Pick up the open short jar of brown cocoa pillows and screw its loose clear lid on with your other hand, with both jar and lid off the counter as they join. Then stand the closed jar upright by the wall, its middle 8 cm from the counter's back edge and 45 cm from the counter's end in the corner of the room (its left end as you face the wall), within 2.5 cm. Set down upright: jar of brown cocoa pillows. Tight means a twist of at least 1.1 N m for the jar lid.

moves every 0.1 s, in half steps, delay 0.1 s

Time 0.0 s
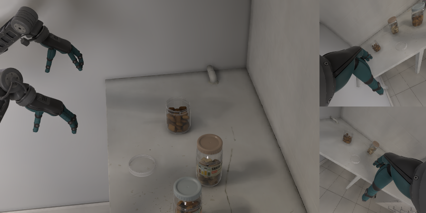C539 R406769553500600500600500509096t515488623i521606624m504606625r487607622e342761479 L401771639501600500400501490096t515512623i521394624m504394625r487393622e314777674

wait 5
Lt500504499i500495498m500498499
Lt498512494i500487493m500491495r500495497
Lt501519489i500481488m500485491r500486492
Lt502519486i500482486m500484488r500483489
Lt500513489i500487489m500484488r500483487
Lt500507493i500493492m500489491
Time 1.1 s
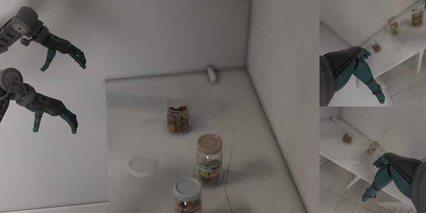C539 R406769553500600500600500509096t515488623i521606624m504606625r487607622e342761479 L401771639501600500400501490096t516532611i521376612m504378615r487379613e314777674

Lt497503497r500493494
Lt499501498r500496497
Lt500501499
Rt500496499i500505498m500502499r500501500 Li500499500
Rt498488494i500513493m500509495r500506497 Lt501500500
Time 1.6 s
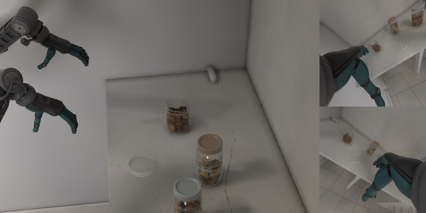C539 R406769553500600500600500509096t515487623i521606624m504607625r487607622e342761479 L401771639501600500400501490096t515536606i521371607m504369608r487369605e314777674

Rt501481488i500518489m500513491r500514492
Rt502481486i500520485m500521485r500516489
Rt502486489i500515487m500515489r500517487
Rt499493494m500511492
Rt497497497r500507493
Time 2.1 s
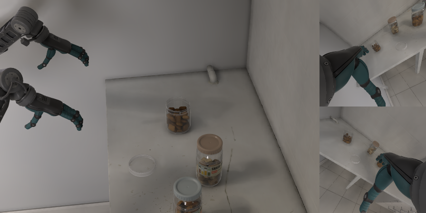C539 R406769553500600500600500509096t516464608i521629609m504629610r487628607e342761479 L401771639501600500400501490096t515536606i521370607m504369608r487369605e314777674

Rm500502498r500503497
R500498500t500500499 L500498500
R500490500e500490500 L500490500e500490500
R500478500e500476500 L500478500e500476500
R500462500e500462500 L500462500e500462500
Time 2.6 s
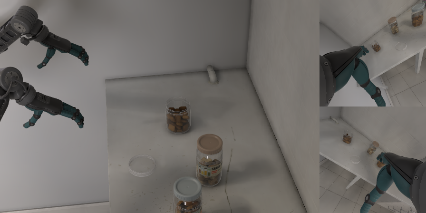C539 R406766553500600500600500509096t515464606i521630607m504631608r487631605e342758479 L401769639501600500400501490096t515536606i521370607m504369608r487369605e314774674

R500452500e500454502 L500452500e502454500
R500450500e500456504 L500450500e504456498
R500458500e500462502 L500456500e502460498
R500458500e500458500 L500458500e500458498
R500456500e500456500 L500458500e500456500
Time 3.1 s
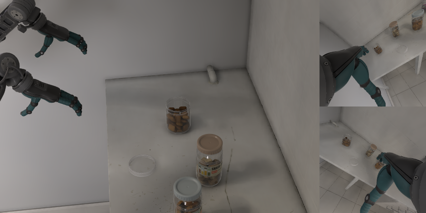C539 R406754553500600500600500509096t515464606i521630607m504631608r487631605e342747479 L401756639501600500400501490096t515536606i521370607m504369608r487369605e314763674

R500456500e500456500 L502458500e500456500
R500458500e500456500 L500456500e500456500
R500458500e500456500 L500456500e500456500
R500462500e500460498 L500462500e498460502
R500472500e500468498 L500474500e496468502
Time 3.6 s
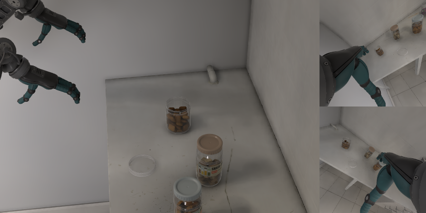C539 R406743553500600500600500509096t515464606i521630607m504631608r487631605e342735479 L401745639501600500400501490096t515536606i521370607m504369608r487369605e314751674

Re500482498 L500488500e496482502
R500498500 Le498498500
hold
hold
hold
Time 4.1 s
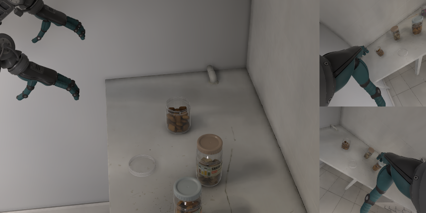C539 R406741553500600500600500509096t515464606i521630607m504631608r487631605e342733479 L401744639501600500400501490096t515536606i521370607m504369608r487369605e314749674

hold
B504500498
B512500493
B521500488
B531500482
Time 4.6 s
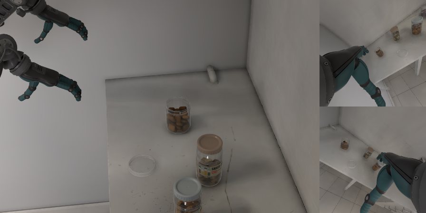C539 R410741550500600500600500507096t515464606i521630607m504631608r487631605e345733477 L407744636501600500400501492096t515536606i521370607m504369608r487369605e320749673

B539501478
B546502473
B553503469
B559504466
B563506464
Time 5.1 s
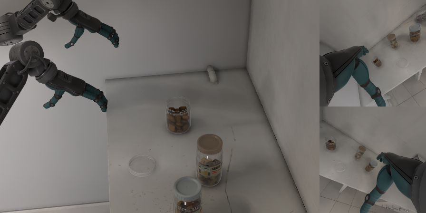C539 R437741534500600500600500495096t515464606i521630607m504631608r487631605e361733471 L443744621501600500400501504096t515536606i521370607m504369608r487369605e357749668

B565508461
B567510460
B568513459
B567515459
B564516460
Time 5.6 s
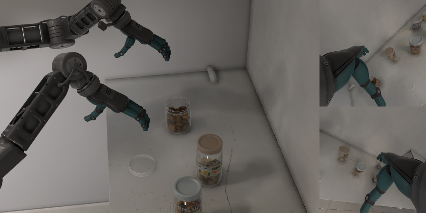C539 R465741517500600500598500482096t515464606i521630607m504631608r487631605e383733463 L483744602501600500401501517096t515536606i521370607m504369608r487369605e408749659

B560517462
B556517464
B551517467
B544517470
B537515474
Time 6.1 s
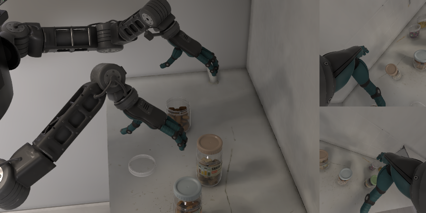C539 R487741501500600500595500469096t515464606i521630607m504631608r487631605e399733458 L516743582501600500405501530096t515536606i521370607m504369608r487369605e449749649

B530513479
B523510484
B516507489
B508504495
hold
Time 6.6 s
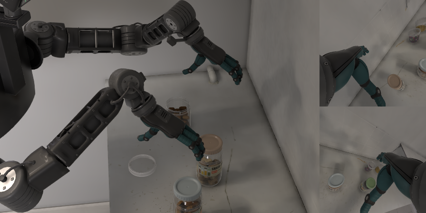C539 R495741494500600500593500464096t515464606i521630607m504631608r487631605e405733456 L528743574501600500406501535096t515536606i521370607m504369608r487369605e465749644

hold
hold
hold
hold
hold
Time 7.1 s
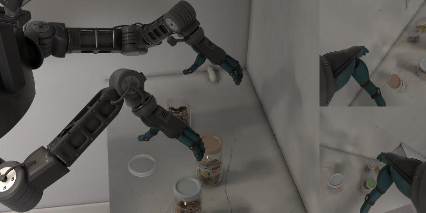C539 R495741494500600500593500464096t515464606i521630607m504631608r487631605e405733456 L528744574501600500406501535096t515536606i521370607m504369608r487369605e465749644

R496512515500490500500t500504505i500492507m500493507r500493506 L494512517494496499500t500496505i500506505m500505505r500506505
R490526533500480500500t500512510i500488510m500488510r500488510 L488526536486494500500
R482542554500468500500t500505505i500498501m500499500r500494505 L480544557476490501500t500496504m500506504
R478550567500460500500t501500500i500495504m500495503r500497502 L476552567470486500500t500499500i500502501m500501500
R475560575500454500500t501500500i500497502m500496503r500497502 L471562580466484498500t500494503i500504502m500502500
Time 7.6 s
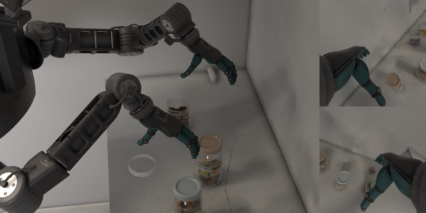C539 R492749505500600499599500485096t515470613i521623613m504625613r487622612e404739455 L524752584502599484404506527096t515532611i521376612m504375613r487375609e458759659

R475562579502452500500m500495504 L472564584464484498500t500499501i500501500m500499500e406534626
R478556573502456502500t500504502m500496502 L474558573468484500500t500497502i500503502m500502502e407510614
R483546560500462500500t499504502 L477546561474488501500t500494503i500505503m500504502
R484540552500468500500t499504502m500499501 L480542555476490501500t500501499i500498499m500501500
R485536548500472500500i500497501m500499501 L482540550478490499500m500499500
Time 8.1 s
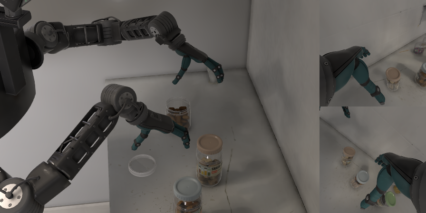C539 R487763522500600499597500523096t515475615i521618617m504618618r487619614e403748456 L518765601507591458402513512096t515526614i521381614m504378614r487375609e434762687

R487534544502474502500t500499500i500499500m500500501 L483536544480490498500i500496498e431494548
R489532540502474500500t500500501 L484534538482492500500t500502499m500499500e440528523
R489532540500476500500 L484536538482492500500e442564501
R484538550500470500500i500501500 L480544551478490501500e422590491
R480550567500460500500 L474556569472486499500e397602482
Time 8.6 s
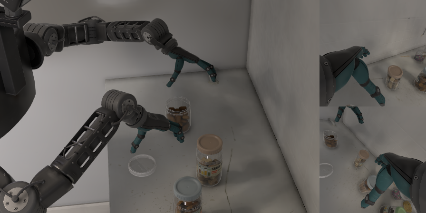C539 R484772535500600500588500547096t515476617i521617617m504618619r487618614e404753459 L514774612512581442401516502096t515530612i521377612m504376614r487375609e416772693

R475562577500452500500 L469566580466484500500
R474564584500448500500 L468570584464482498500
R475564583500448500500 L470572586464482498500
R475564583500450500500 L468572584464482498500
R474564584502450500500e517524546 L468570584464482498500
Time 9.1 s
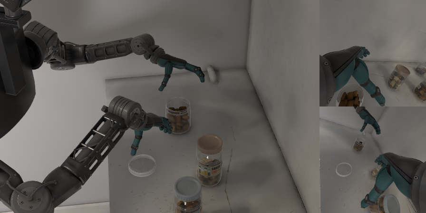C539 R476791559500600499554501584096t515476617i521618617m504618619r487618614e409762469 L505794636525555420403514479096t515530612i521377612m504376614r487375609e385793684

R474566584502450500500 L467570582462482498500
R475566581500448500500 L467572580462484498500
R475568583500448500500 L467570580464484498500
R477568579500450498500 L469570580464482498500
R478576573500450498500 L469572576462482498500
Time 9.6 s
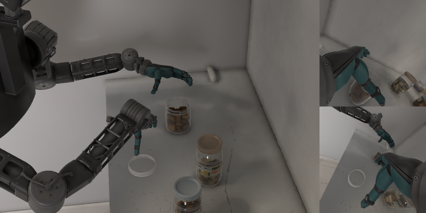C539 R470808579500600500513500599096t515476617i521618617m504618619r487618614e413769486 L498810656538528412408506462096t515530612i521377612m504376614r487375609e370803667

R482580556500452500500e516506567 L473574564470486498500
R488580538500456500500e516490552 L483574544484492498500
R498570516500468498500e510492537 L496564521494498501500
R500558504e501508522 L504550498
R500544500e495514511 L507536489
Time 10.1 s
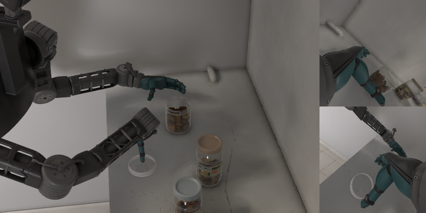C539 R468827588500600500481500598096t515476617i521618617m504618619r487618614e416770499 L495827666544514411410500456096t515530612i521377612m504376614r487375609e372808658

R498528500 L505524487
R500516500 L503514494
hold
hold
hold
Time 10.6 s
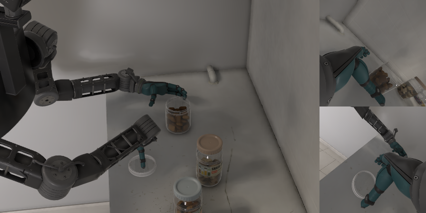C539 R468831588500600500481500598096t515476617i521618617m504618619r487618614e416772500 L495830664544514411410500456096t515530612i521377612m504376614r487375609e373809656

R498514498 L504506483
R498528498 L510512465
R496546496 L520512445e499502492
R498554498t500502501i500498501m500498501r500499501 L529510436t500497502i500503502m500503502r500503503e502500498
R498548500 L528508444m500502501e505502495
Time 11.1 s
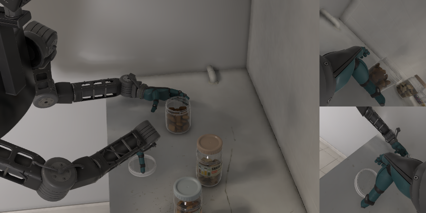C539 R467840587500600500481500598096t515476617i521618617m504618619r487618614e414775502 L499833654544514411410500456096t515530612i521377613m504376614r487375610e374810655

R498538500t500504502i500496503m500497502r500497503 L521506457t500499501i500504504m500505504r500505503e506502499
R500524500t500504501i500498501m500499500r500497502 L515504470t500498502i500504504m500505504r500506504e504500502
R500516502t500501500i500498501m500498501 L508500483i500505503e502502500
Rt500501500i500498501 L505500491t500497502m500503502e502502498
Rt500504502i500496502m500498501 L502500496t500497502e500500498
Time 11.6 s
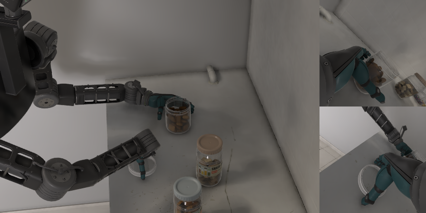C539 R467846587500600500481500598096t515480618i521614619m504615620r487615617e413778505 L503834647544514411410500456096t515526615i521384618m504382619r487383615e375810654

Rt501500500i500501500m501500500 Lt500497502e500498500
Rt501503501i500499500m500498500r500494503 Lt500496502i500503502m500503501r500506504
Rt500503501i500498501m500498501 Lt500501499i500502502m500505503r500505503
R500500500500498500500t500504501i500497501r500495503 Lt500490505i500510506m500512506r500512505
Rt500503501i500498501m500498501 Lt500489506i500510506m500511505r500513503
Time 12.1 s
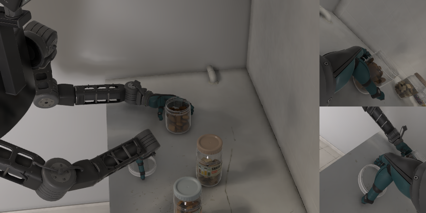C539 R467846587500600500480500598096t515484620i521611621m504614621r488609620e413777505 L503834647544514411410500456096t515522618i521387620m504388622r487389619e375810654

R500502500500500500500t500502501i500498501m500497501r500499501 Li500512505m500511503
Lt500492503i500511502m500510501r500511501
Rt500502501r500499501 Lt500488502i500509501m500513501r500513501
R500502498i500499501m500497502r500498501 Lt500492501i500510500m500513500r500513500
Rt500502501 Lt500491502i500505501m500502500r500501500
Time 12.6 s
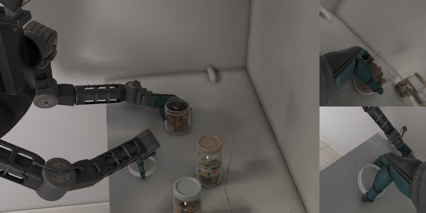C539 R467846587500600500480500598096t515486621i521609622m504613621r488608621e413777505 L503833647544514411410500456093t515511623i521403625m504403625r487405622e375810654

Rt500502501i500498501 Lt500471505i500517501m500510500r500504500
Rt500503501m500496502r500498500 Lt501455502i500525500m500514499r500506501
Ri500498501m500495502 Lr500506501
Rt500503501i500498501
Rr500499500
